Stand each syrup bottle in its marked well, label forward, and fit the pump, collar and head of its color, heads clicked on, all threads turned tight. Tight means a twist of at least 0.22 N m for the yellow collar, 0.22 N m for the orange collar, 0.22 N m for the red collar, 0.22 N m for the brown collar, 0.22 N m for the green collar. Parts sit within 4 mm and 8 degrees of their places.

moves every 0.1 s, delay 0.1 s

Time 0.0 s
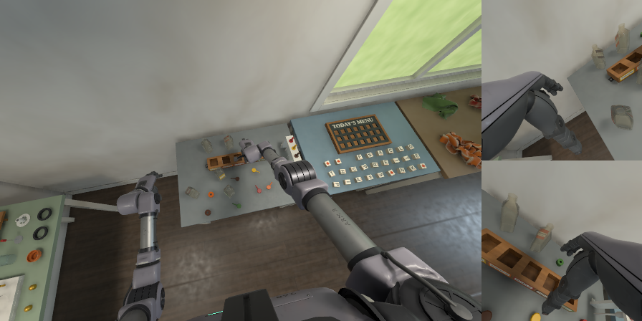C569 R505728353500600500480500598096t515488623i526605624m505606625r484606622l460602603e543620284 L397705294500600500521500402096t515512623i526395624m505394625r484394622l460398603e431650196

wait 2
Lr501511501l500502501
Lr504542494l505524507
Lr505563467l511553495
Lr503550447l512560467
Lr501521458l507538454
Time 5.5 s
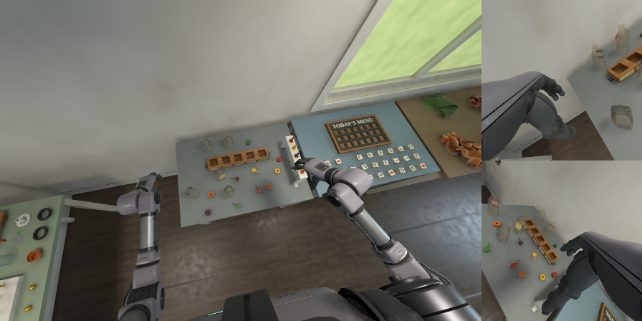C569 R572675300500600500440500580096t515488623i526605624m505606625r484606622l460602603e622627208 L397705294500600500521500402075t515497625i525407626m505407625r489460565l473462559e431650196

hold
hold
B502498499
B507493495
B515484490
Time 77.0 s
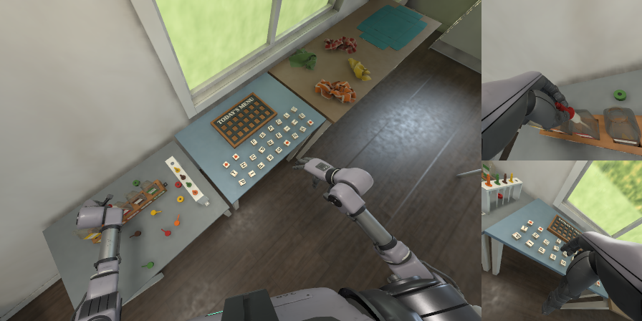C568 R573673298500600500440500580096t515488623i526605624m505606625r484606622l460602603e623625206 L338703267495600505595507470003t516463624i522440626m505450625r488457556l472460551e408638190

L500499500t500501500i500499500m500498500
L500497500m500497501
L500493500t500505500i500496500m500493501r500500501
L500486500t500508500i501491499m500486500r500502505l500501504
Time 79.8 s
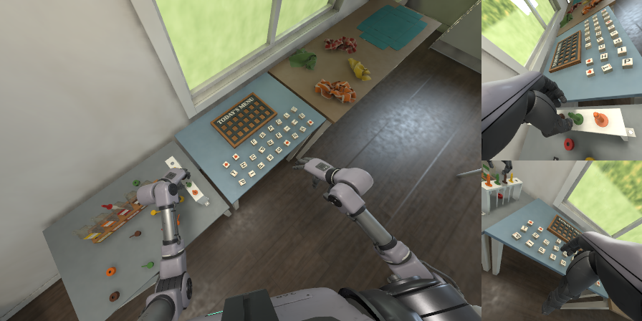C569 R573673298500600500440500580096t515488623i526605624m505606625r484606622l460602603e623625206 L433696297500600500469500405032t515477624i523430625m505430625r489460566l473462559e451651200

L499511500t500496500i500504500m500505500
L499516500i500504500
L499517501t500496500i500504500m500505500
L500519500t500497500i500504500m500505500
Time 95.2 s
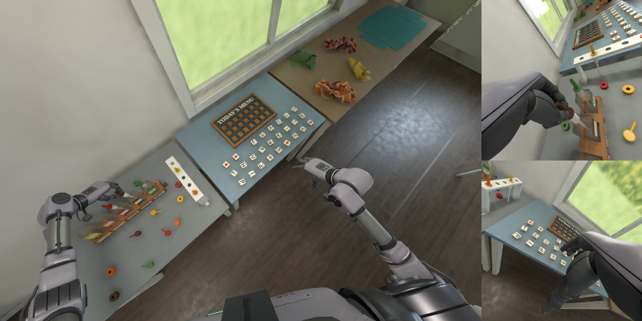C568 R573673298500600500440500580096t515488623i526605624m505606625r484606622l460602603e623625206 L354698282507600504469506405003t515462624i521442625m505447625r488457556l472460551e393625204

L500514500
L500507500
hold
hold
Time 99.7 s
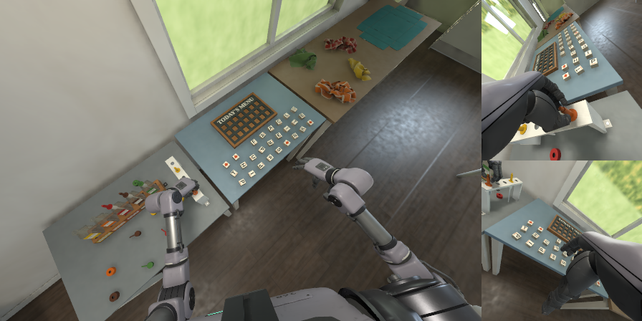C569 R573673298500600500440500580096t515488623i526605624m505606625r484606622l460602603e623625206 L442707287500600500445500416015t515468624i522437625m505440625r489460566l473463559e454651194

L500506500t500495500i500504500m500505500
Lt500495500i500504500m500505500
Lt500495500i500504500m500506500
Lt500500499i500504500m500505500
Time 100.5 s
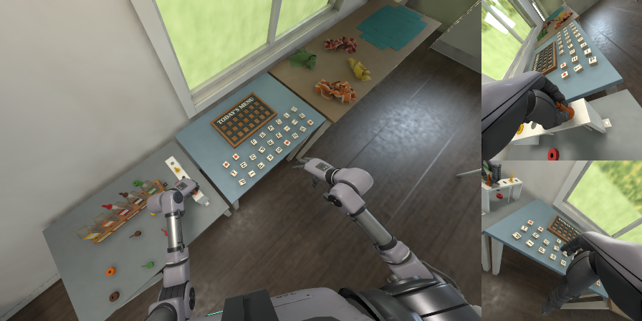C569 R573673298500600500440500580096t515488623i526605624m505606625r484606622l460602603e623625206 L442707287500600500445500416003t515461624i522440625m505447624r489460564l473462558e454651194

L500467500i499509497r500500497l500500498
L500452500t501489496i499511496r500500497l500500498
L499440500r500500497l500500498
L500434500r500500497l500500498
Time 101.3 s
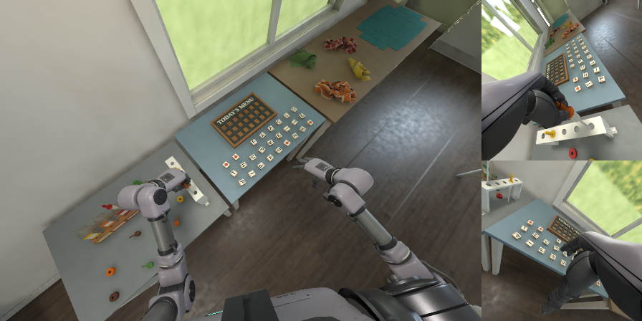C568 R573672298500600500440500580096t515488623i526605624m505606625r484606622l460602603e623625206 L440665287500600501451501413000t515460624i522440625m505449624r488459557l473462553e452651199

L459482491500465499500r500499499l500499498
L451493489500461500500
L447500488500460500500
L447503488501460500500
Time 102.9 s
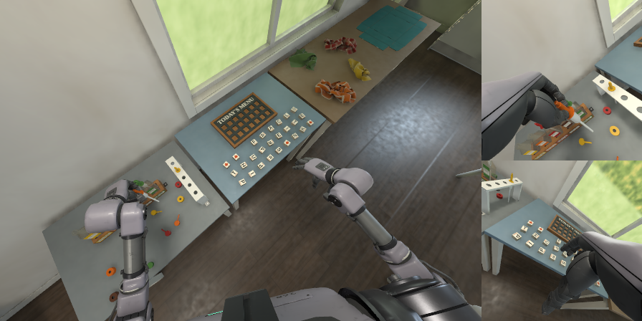C569 R571675299500600500440500580096t515488623i526605624m505606625r484606622l460602603e621628207 L396665277499600502559502419001t515460624i522440625m505449624r488458556l472460551e425649182

B490550500
B489556500
Lt501493498i499509497m500498501 B489555500
B490549500
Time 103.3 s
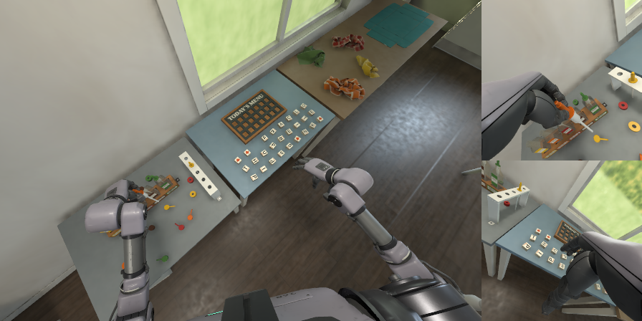C569 R566678297500600500440500580096t515488623i526605624m505606625r484606622l460602603e616630205 L390667277499600502559502419001t515460624i522440625m505449624r488457556l472460551e420651182

B493536500
B496520500
hold
hold
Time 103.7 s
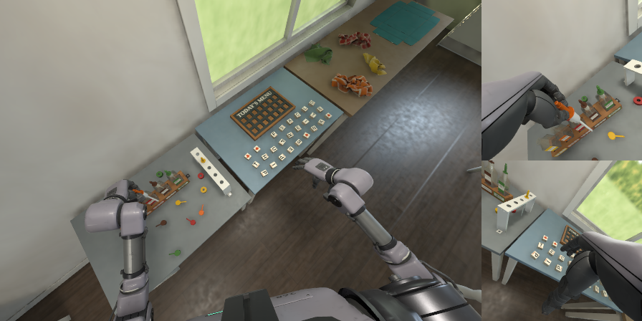C568 R569675300500600500441500580096t515488623i526605624m505606625r484606622l460602603e619627208 L394664280499600502558502419002t515461624i522440625m505449624r488457556l472460551e423648185

hold
hold
hold
hold
L492498498500497500500
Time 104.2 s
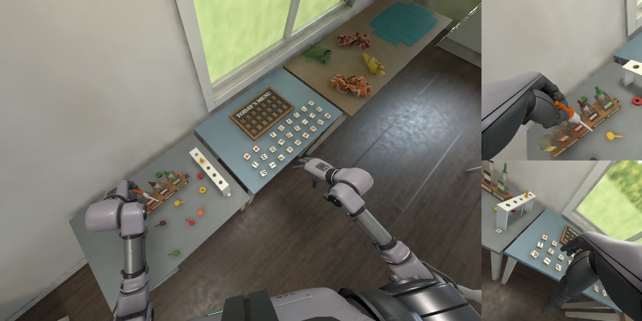C568 R570675300500600500440500580096t515488623i526605624m505606625r484606622l460602603e619627208 L394664280499600502559502419002t515461624i522440625m505449624r488457556l472460551e423648185

L480495496500492500500
L462490491500485500500
L448487488500479500500
L439486486500476501500
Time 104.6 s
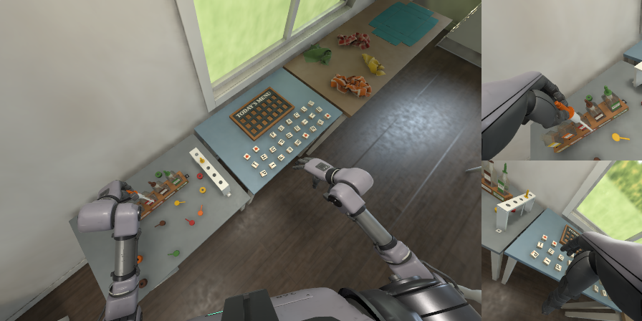C568 R570675300500600500440500580096t515488623i526605624m505606625r484606622l460602603e620627208 L384662278499600502570502428002t515461624i522440625m505448624r488457556l472460551e406640181

L437487486500476501500
L439493486500476501500
L444500487500477501500
L461507491500482501500t502491497i499510497
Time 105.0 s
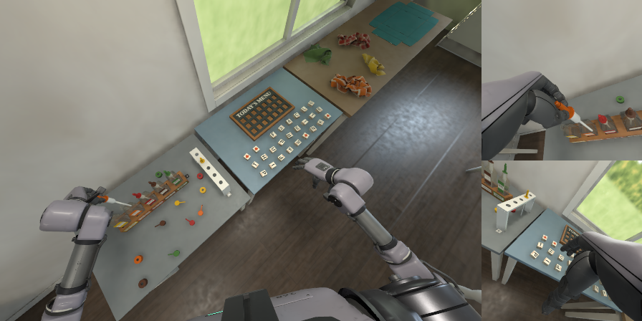C568 R569675300500600500440500580096t515488623i526605624m505606625r484606622l460602603e620627208 L359658272497600501590503456002t515461624i522440625m505448624r488457556l472460551e385621178

L481510496500490501500t502489496i499511496m500499501
L495509499500496500500t502488496m500500501
hold
Lt502493498i499509497m500498501
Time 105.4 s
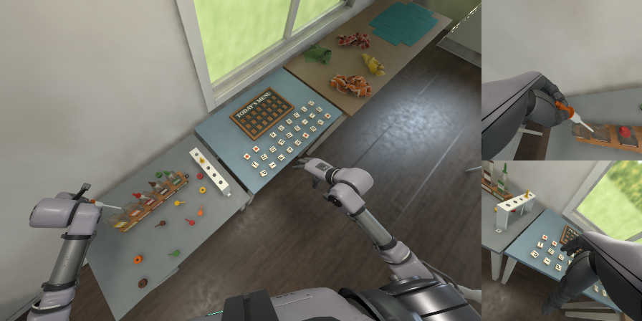C568 R570675300500600500440500580096t515488623i526605624m505606625r484606622l460602603e619627208 L351661270497600501595503468001t515460624i522440625m505449625r488457556l472460551e386623180

L501500500500500501500
hold
hold
hold
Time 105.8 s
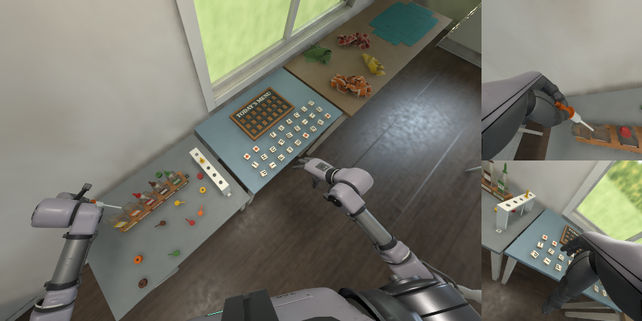C568 R570675300500600500440500580096t515488623i526605624m505606625r484606622l460602603e619627208 L351661270496600501595504468002t515461624i522440625m505448625r488457556l472460551e387623180

hold
hold
L501500501
hold
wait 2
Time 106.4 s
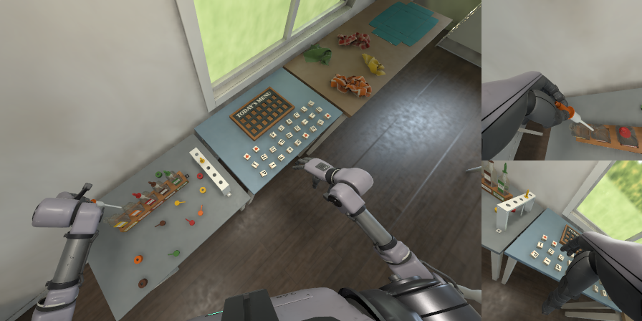C568 R570675300500600500440500580096t515488623i526605624m505606625r484606622l460602603e619627208 L351661270496600501595504468002t515461624i522440625m505448625r488457556l472460551e387624180

L500503498501500500500
L501506497502500501500
L501511497502500502500
L502515498502500502500
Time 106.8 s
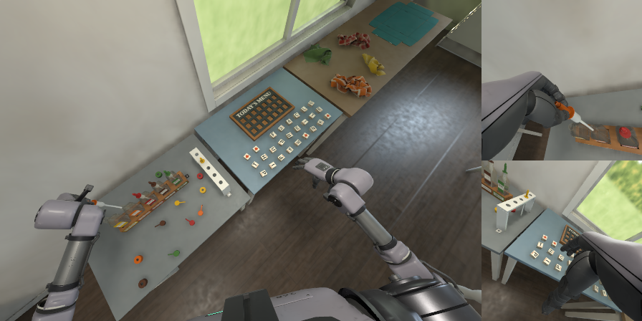C568 R569675300500600500440500580096t515488623i526605624m505606625r484606622l460602603e619627208 L351664270495600503595506468002t515461624i522440625m505448625r488457556l472460551e388625178

L501521499
L500527499
L500534500
L501540500
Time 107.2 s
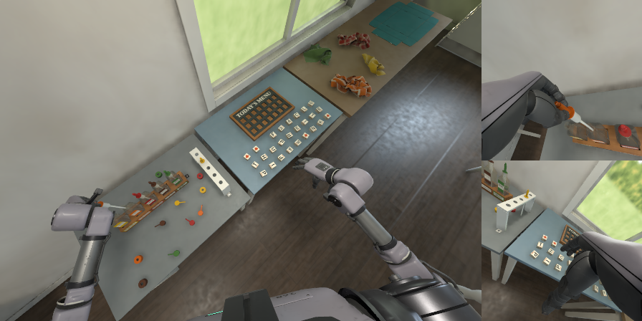C568 R570675300500600500440500580096t515488623i526605624m505606625r484606622l460602603e619627208 L351674269494600504595507468002t515461624i522440625m505448625r488457556l472460551e396632179

L501543500
L500543500t501491497m500499500
L500541500t502490496i499510496m500501500
L500540500t502488496i499511496
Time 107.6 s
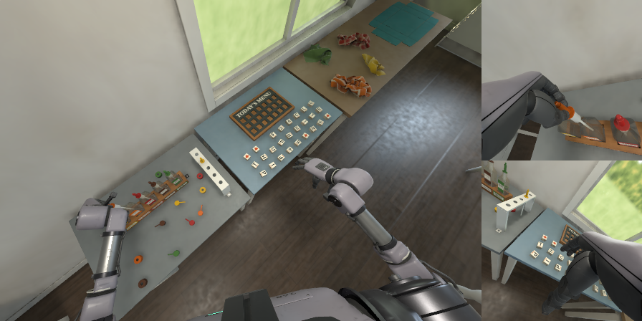C568 R570675300500600500440500580096t515488623i526605624m505606625r484606622l460602603e619627208 L352692269494600504595507468002t515461624i522440625m505448625r488457556l472460551e406640182

L500533500
L500527500
L500519500
L500514499t502491497i499510497m500499500
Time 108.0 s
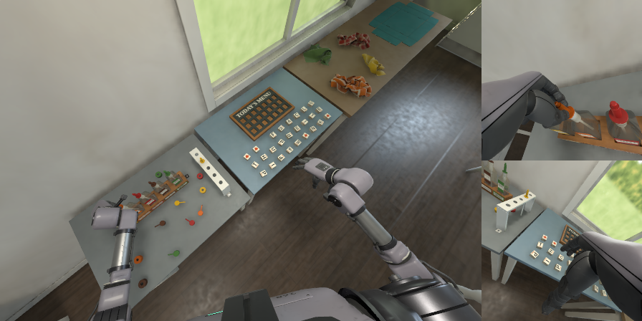C568 R570675300500600500440500580096t515488623i526605624m505606625r484606622l460602603e619627208 L352704269494600504595507468001t515461624i522440625m505449625r488457556l472460551e412643186

L500506500t501493497i499509497m500498500
hold
Lt501493498i499509497
hold
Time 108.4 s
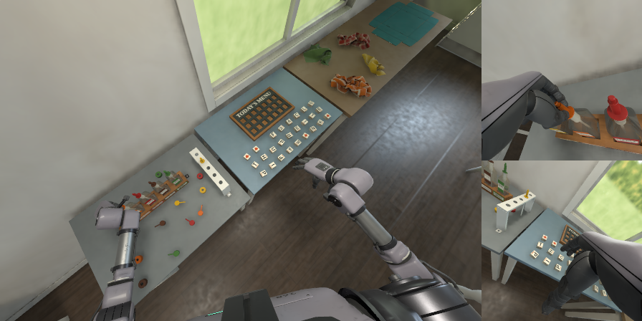C568 R570675300500600500440500580096t515488623i526605624m505606625r484606622l460602603e619627208 L352705269494600504595507468002t515461624i522440625m505448624r488457556l472460551e412644186

Lt501494499i499506498m500499501
L500500500500499500500t500498499i500502499m500500501
Lt500500499i500499500m500499500
L500500500t500501500
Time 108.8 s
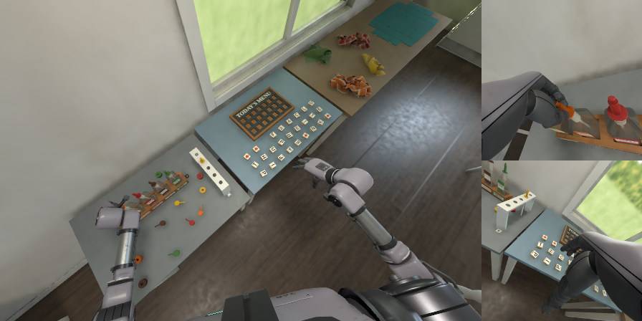C568 R570675300500600500440500580096t515488623i526605624m505606625r484606622l460602603e619627208 L352705269494600504595507469003t515462624i522439625m505448625r488457556l472460551e412644186

L499499500t500501500m500498500
L499498500500501500500t500501500i500499500m500498500
L500497500t500503500i500497500m500496500
L501493500t500507500i501493500m500489500r500501503l500501502
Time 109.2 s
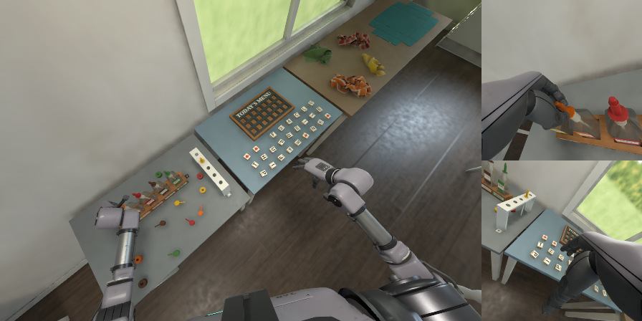C568 R570675300500600500440500580096t515488623i526605624m505606625r484606622l460602603e619627208 L351705269494600504595507468007t515463624i522437625m505445624r488457556l472460551e412644186

L501486500t500510501i501491500m500486501r500501505l500501504
L500472501500501500500t500511500i501492500m500487501r500501505l500501504
L503460503500504500500i500496500r500501505l500501505
L518462513500514499500i500499500m500497500r500501504l500501504
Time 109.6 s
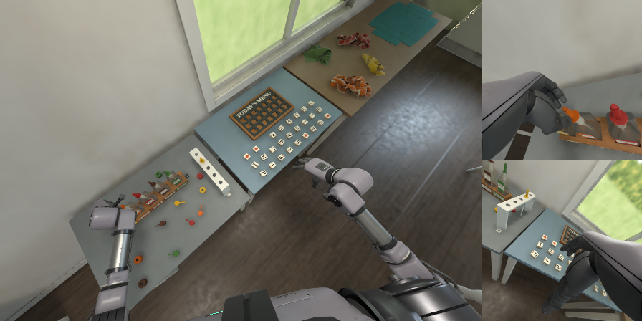C568 R570675300500600500440500580096t515488623i526605624m505606625r484606622l460602603e619627208 L352694270494600504594507467031t515475624i523428625m505430625r488459562l473461556e408641183

L536473525499525499500i500502500r500501504l500501504
L550488535499533499500
L555496539499535499500i500501500
L556501540499535499500
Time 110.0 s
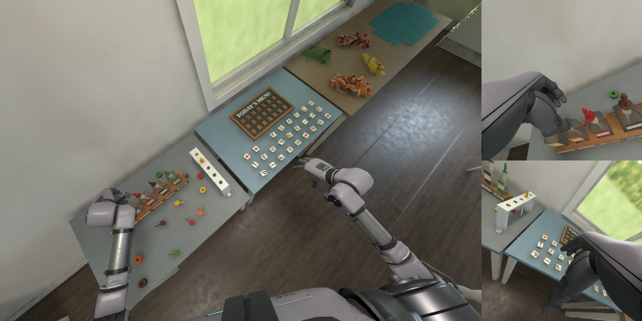C568 R570675300500600500440500580096t515488623i526605624m505606625r484606622l460602603e619627208 L370687282497600505572505431032t514476624i523430625m505430625r489459566l473462559e413644185

L556502541499535499500
L557503542499536499500
L557503541499536499500
L557503541499536499500
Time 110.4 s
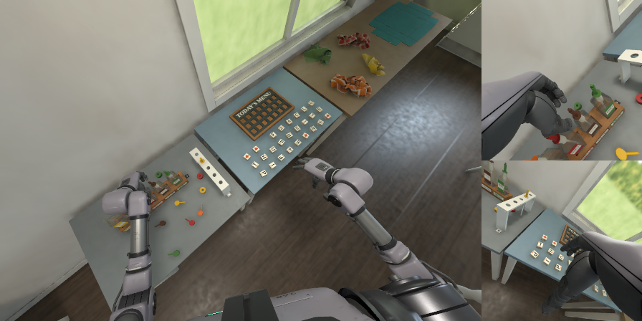C568 R570675300500600500440500580096t515488623i526605624m505606625r484606622l460602603e619627208 L393688299499600503530503405032t515476624i523430625m505430625r489459566l473462560e426650198

L557503541499536499500
L557503541499536499500
L558503541499536500500
L558503542499536500500
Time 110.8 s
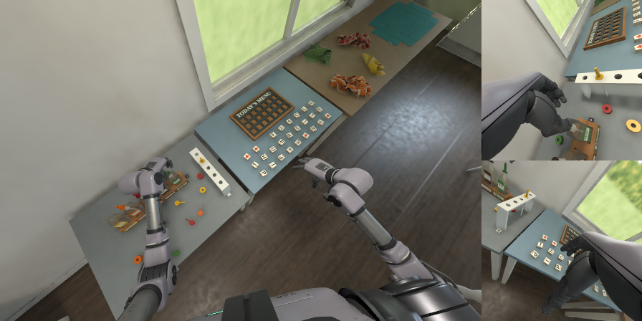C568 R570675300500600500440500580096t515488623i526605624m505606625r484606622l460602603e619627208 L417689315501600502480502402032t515476624i523430625m505430625r489459566l473462560e438650217

L558505541499536500500
L555511540499536500500
L551517536499534501500
L534518524500525501500
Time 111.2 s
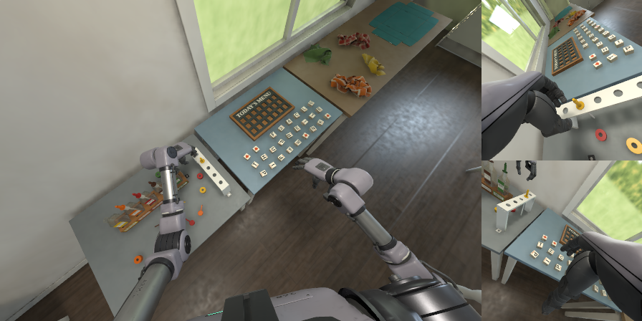C568 R570675300500600500440500580096t515488623i526605624m505606625r484606622l460602603e619627208 L439694332500600499436500424032t515476624i523430625m505430625r489459566l473462560e447642239

L517516511500515500500
L503510502500506500500
L500504500
hold
